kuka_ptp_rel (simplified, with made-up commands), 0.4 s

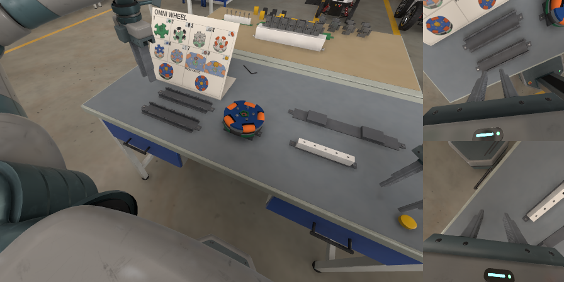R joints 93 63 -90 126 -88 91 118, 477 -321 83, 0 1 -100, 82 57 1, 55. L joints 112 73 -99 108 100 -100 17, 510 474 184, 0 0 -100, -30 -95 0, 35. Torso joints 609. Base. Camera 121 34 526, 54 27 -80, 45 -89 0

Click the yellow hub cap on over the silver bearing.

R: PTP_REL {A1 -2.81, A2 6.70, A3 -0.15, A4 -0.66, A5 -2.43, A6 -1.60, A7 -7.36}
L: PTP_REL {A1 -0.05, A2 -0.06, A3 -0.02, A4 -0.09, A5 -0.01, A6 0.03, A7 -0.04}
